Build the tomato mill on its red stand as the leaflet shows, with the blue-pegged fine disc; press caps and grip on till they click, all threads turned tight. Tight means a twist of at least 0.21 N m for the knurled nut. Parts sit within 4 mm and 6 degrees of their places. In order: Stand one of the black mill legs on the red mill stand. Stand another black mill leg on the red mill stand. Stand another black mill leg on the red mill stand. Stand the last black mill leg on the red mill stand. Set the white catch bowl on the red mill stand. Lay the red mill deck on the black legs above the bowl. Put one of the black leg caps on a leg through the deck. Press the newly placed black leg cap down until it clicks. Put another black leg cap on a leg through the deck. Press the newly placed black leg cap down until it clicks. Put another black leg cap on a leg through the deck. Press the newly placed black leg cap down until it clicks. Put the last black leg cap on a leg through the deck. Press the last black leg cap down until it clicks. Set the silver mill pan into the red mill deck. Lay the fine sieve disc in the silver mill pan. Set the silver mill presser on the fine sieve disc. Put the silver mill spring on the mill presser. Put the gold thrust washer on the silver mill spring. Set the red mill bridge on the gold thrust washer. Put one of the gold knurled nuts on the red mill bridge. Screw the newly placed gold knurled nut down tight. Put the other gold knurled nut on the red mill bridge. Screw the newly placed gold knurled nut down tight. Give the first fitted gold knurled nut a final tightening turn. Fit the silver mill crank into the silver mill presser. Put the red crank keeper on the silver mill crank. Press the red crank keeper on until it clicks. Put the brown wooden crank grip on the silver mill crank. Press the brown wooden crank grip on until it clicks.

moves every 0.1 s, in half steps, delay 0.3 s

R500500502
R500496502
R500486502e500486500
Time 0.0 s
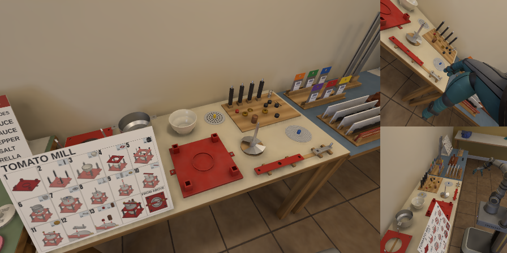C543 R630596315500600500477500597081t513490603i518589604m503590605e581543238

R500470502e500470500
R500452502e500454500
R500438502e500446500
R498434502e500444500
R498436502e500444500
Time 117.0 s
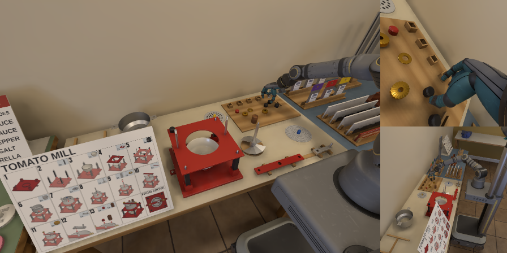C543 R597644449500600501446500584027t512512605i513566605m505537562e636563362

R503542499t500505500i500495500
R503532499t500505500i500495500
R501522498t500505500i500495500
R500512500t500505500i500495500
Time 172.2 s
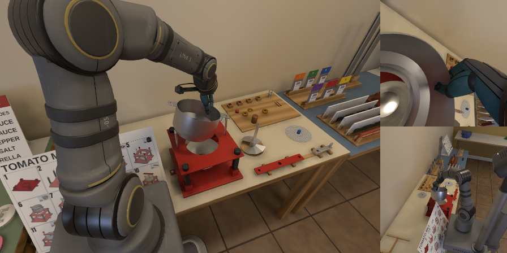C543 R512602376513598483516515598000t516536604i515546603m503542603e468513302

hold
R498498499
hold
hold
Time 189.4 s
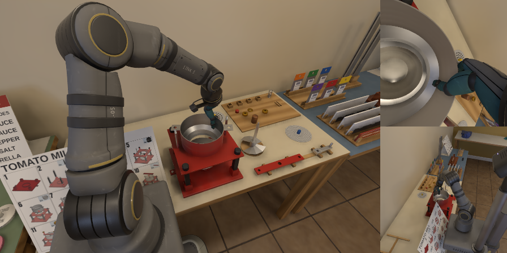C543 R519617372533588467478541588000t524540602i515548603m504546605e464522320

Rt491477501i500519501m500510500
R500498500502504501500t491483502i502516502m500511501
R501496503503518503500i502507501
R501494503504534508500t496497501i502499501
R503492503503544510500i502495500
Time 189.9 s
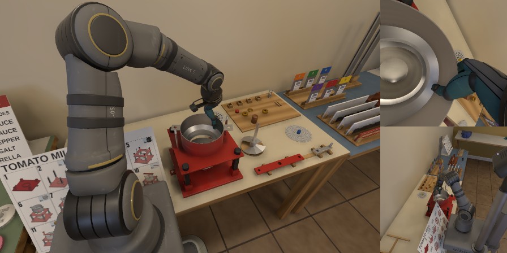C543 R519617372533588467478541588022t518524604i515561604m504556605e464522320

R503492503503548510500t497499500
R503492503503550510500t499500500
R501492503505550510500
R501492503505550510500i500499500
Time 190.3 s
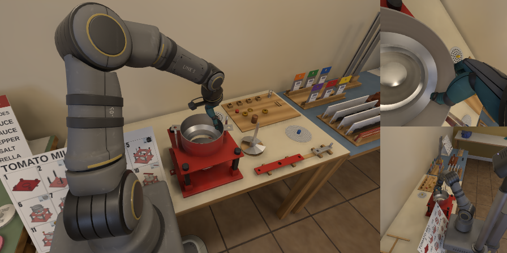C543 R519616373524590464492539592031t513518605i517563605m504560606e463522321

R501492503505550510500
R501492503503550510500e483510511
R502492501503550510500e483510513
R502492501503550510500
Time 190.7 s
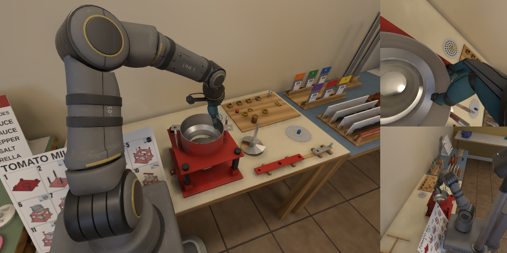C543 R519615373509592462515537592030t512518605i518561605m504561606e462523322

R502492501505550510500
R502492501505550510500
R502492501505550510500
R502492501505550510500
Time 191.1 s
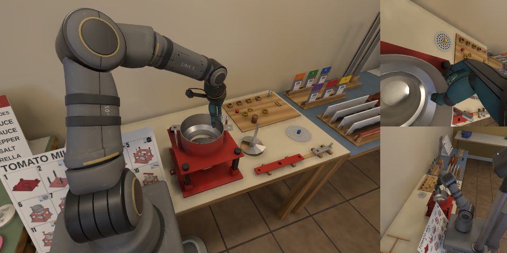C543 R518613373493593463537536585030t512518605i518560605m504561606e459525324

R502494501504546508500
R502496501502532505500
hold
hold
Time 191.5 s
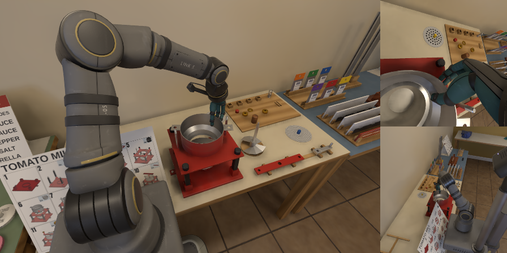C543 R518612373479593470557537573030t512518605i518560605m504561606e458525325

hold
hold
Rt501509500i500492500m500492500
Rt502519498i500486497m499490500
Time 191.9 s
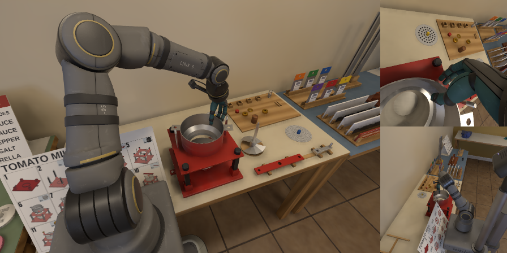C543 R518612373474593473564537567030t512518605i518560605m504561606e457526325

Rt503519498i500485497m500489500
Rt502514498i499485495m500489498
Rt502513497i499488496
Rt502517494i499487494m500494498
Rt502522491i499486493m500492497
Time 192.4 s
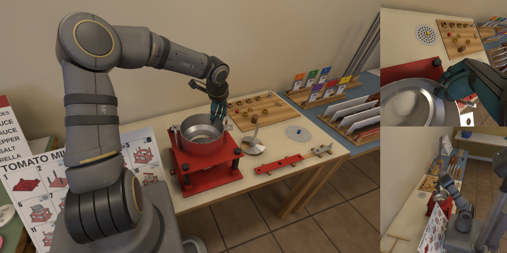C543 R518612373474593473564537567003t514533604i518547603m503550606e457526325

Rt502525488i498485491m501490495
R500500500499500502500t502527486m501487493
Rt502528486i499485491m501486492
Rt502528485m501485491
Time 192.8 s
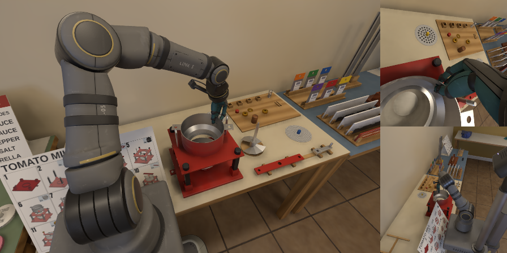C543 R518612373475593474564536567000t514534604i518544602m503547605e457526325

hold
hold
R500494500
R500490500
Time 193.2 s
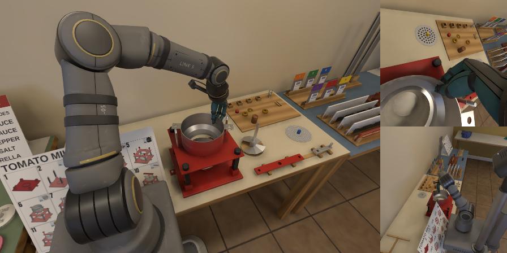C543 R518612373475593474564536568000t513535604i516543602m502546605e458525325

R500482500
R499474502
R499466502
R499462502
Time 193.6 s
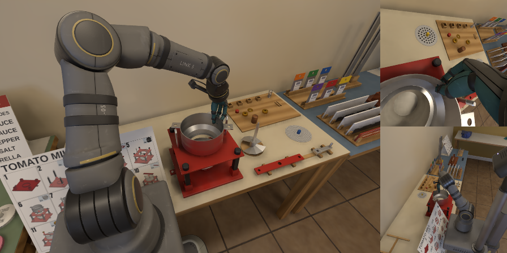C543 R518611373474593474564537568000t513535604i516544602m501546605e457525324

R500456500
R502456501
R500462500
R500470500
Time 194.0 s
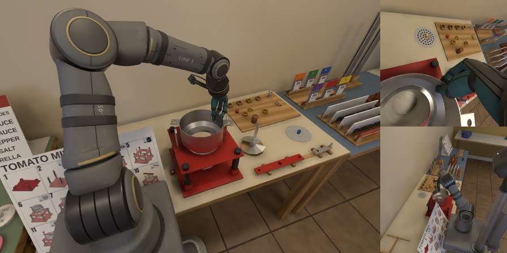C543 R518606373475593474564536568000t513535604i516544602m501546604e457524323

R500480500
hold
hold
hold
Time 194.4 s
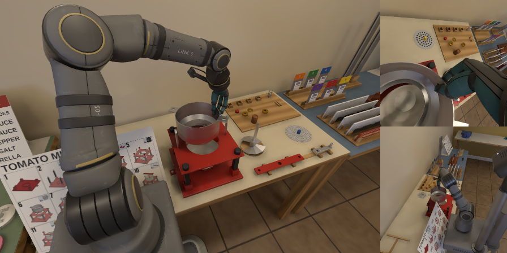C543 R518601373475593474564536567000t514535604i516545602m501543603e456522321

hold
R499498502499494504500e500504506
R496498505499486504500e503504503
R495498507501476504500
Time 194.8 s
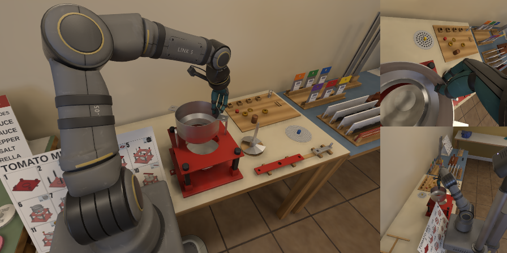C543 R518601373475593474564537567000t514535604i516545602m501543603e456522321

R493500508501470504500
R490500509502462505500
R488500511502456505500
R486500510504454506500
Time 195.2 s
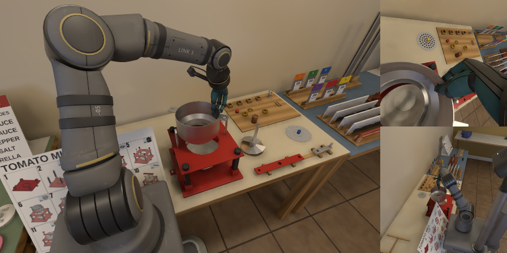C543 R518601374476593472557537574000t514535604i516545602m501543603e458523321

R485500507504452506500
R483502507504452506500
R483500505505452504500
R483500505503456503500
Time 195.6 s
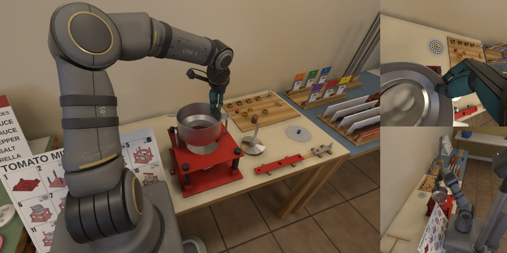C543 R516601375482593469537536586000t514535604i516545602m501543603e461521320

R484500503503460503500
R485500501501464504500
R487498500501470504500
R492498499499478502500
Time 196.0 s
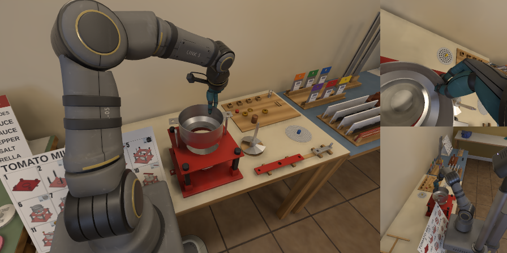C543 R514602376489594468514534593000t514535604i516545602m501543603e464521318

hold
hold
hold
hold
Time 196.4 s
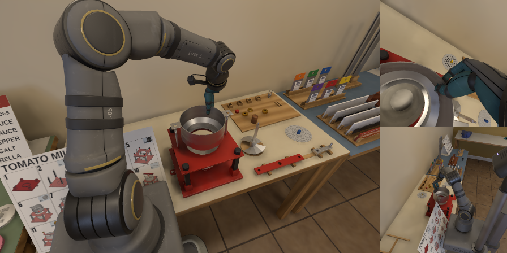C543 R512602376493594468500533595000t514535604i516545602m501543603e465520318

R497500501498502499500
R497504501
R497508501
R497510501
R497512501
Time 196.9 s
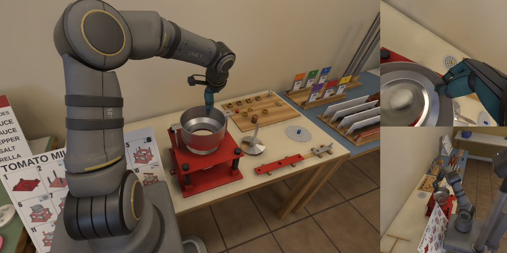C543 R512603376493594468500532595000t514535604i516545602m501543603e465520318

R500510500
R500510500
R500510500
R500512500
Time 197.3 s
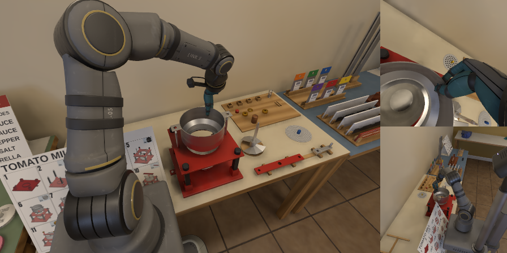C543 R512605376493594468501532595000t514535604i516545602m501543603e465521318

R500512500
R500514500
R500514500
R500516500
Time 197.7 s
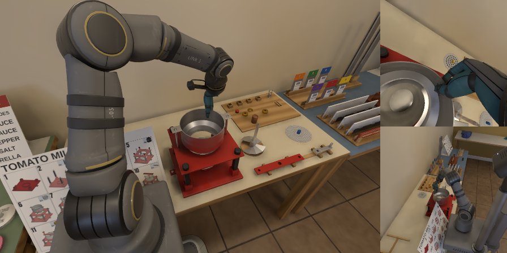C543 R512607376493594468501532595000t514535604i516545602m501543603e465521319

R500516500
R500514500
R500510500
R498506499
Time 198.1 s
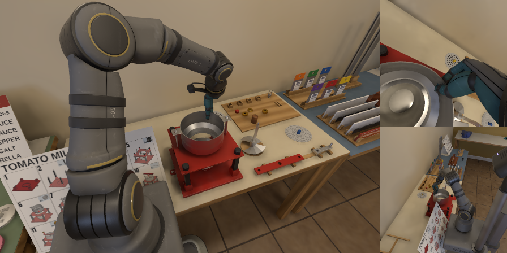C543 R512609376493594468501532595000t514535604i516545602m501543603e466522320

R498504499
hold
hold
hold
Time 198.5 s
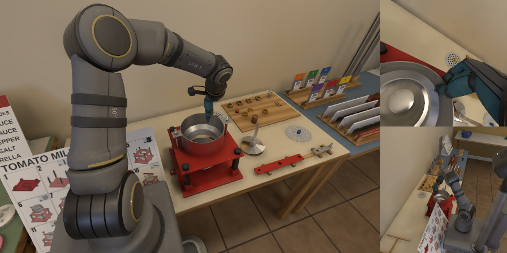C543 R512612376493594468501533595000t515535604i516545602m502543603e466523321

R500502500500500500500t499503499i501495498m501501500
Rt499500500i500499500m500499500
Rt500499500i500501500m500501500
R500502500500500500500t500499500i499502500m499502500
Ri500502500m499503500
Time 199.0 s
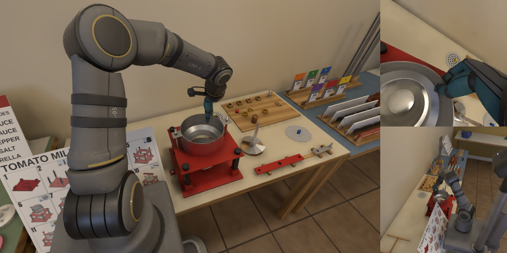C543 R512612376493595468501532595000t515533605i516546603m502543603e466522321

Rt500498499i500503500m499503500
Rt499489500i500512502m500511501
Rt499487500i501515502m500513501
Rt499489500m501511501
R499484502t499495500i502505501m502506501
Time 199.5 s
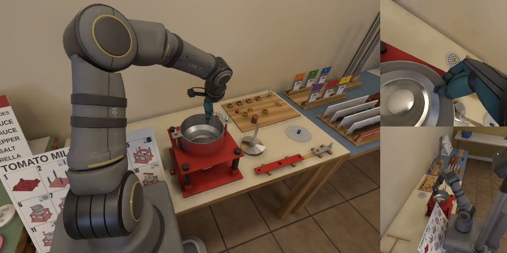C543 R512612376493595468501532595004t515531604i515549603m501546603e466523321

R499466502t499498500i501500501e490492492
R499438502i501497500m502501501
R501418504
R502418518503502499500
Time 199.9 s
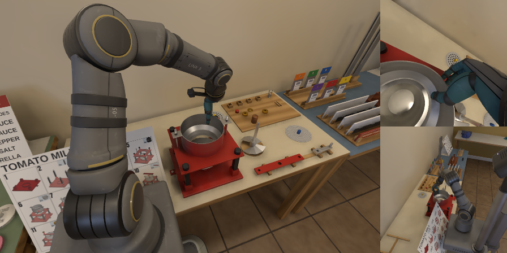C543 R512611376493595468501532595028t513520604i517562605m502559605e466522320

R505434535507504498500
R506464555510508497500
R506490568512508496500
R505508565512508496500
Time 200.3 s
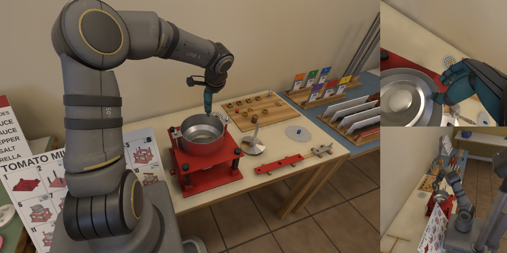C543 R512600377494595469501531595028t513519604i517559605m503559605e464520317

R505516553511506498500
R503514535
R502508518504502499500
hold
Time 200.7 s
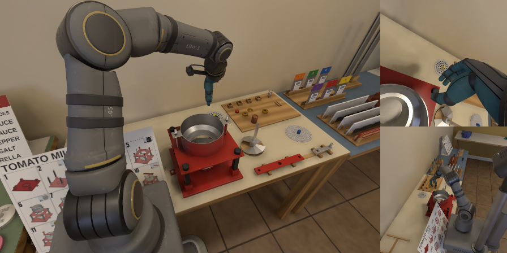C543 R513598387494597475506525597028t513519604i517559605m504559605e465523321

hold
hold
hold
B498497500
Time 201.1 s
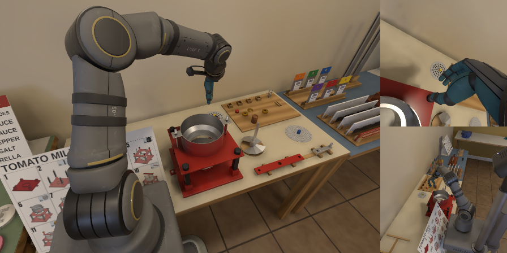C543 R514599391495597478507523597028t513519604i517559605m504559605e465524323

B494491500
B488482500
B483473499
B478465499
B474459499
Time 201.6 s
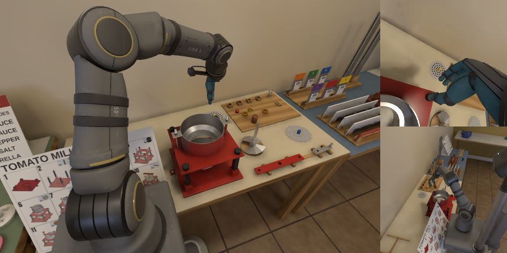C543 R517599390495597477507523597028t513519604i517559605m504559605e469524321

B470453499
B466448499
B463444499
B462441499
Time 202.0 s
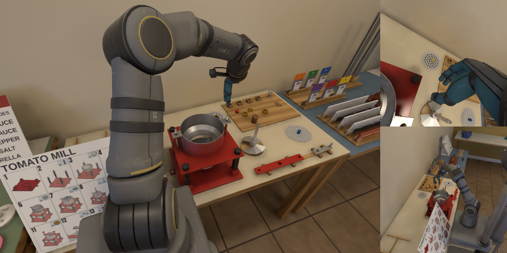C543 R536599384495597478508523597028t513519604i517559605m504559605e488524317

B461439499
B460438499
B461439499
B462441499
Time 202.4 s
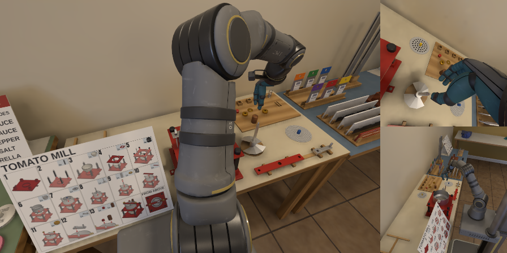C543 R564599377494597478508523597028t513519604i517559605m504559605e515524309

B465445499
B467449499
B471455499
R497500501 B475461499
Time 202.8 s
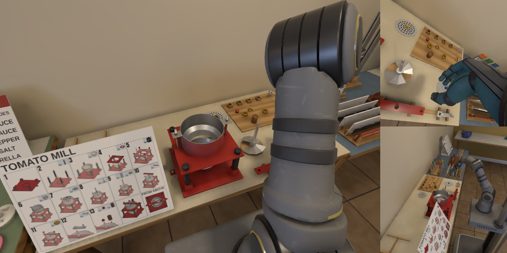C543 R593599369494597478508523597028t513519604i517559605m504559605e543524301

B480469499
B485476499
B490484500
hold
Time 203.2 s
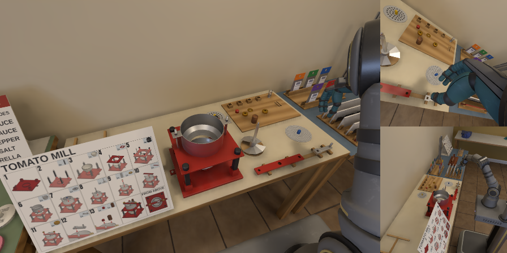C543 R612599363494597478508523597028t513519604i517559605m504559605e562524296

hold
hold
hold
hold
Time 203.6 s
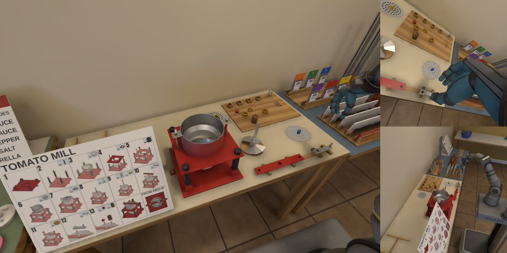C543 R617599362494597478509523597028t513519604i517559605m504559605e567524295

hold
hold
R500516513503502499500
R502534526504502499500
R502560543507504498500
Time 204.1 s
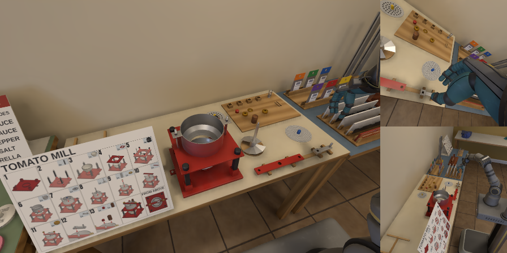C543 R616599362494597478509523597028t513519604i517559605m504559605e567524295

R504578558511506497500
R502594568514508496500
R504602575516508495500
R506606578516508495500
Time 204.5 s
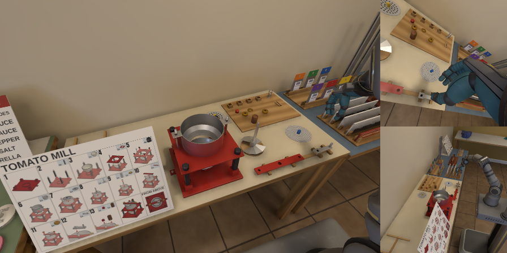C543 R617606368495598480510520597028t513519604i517559605m504559605e568527299

R506606578516508495500
R506608578516508495500
R504606577516510495500
R502598570516508495500
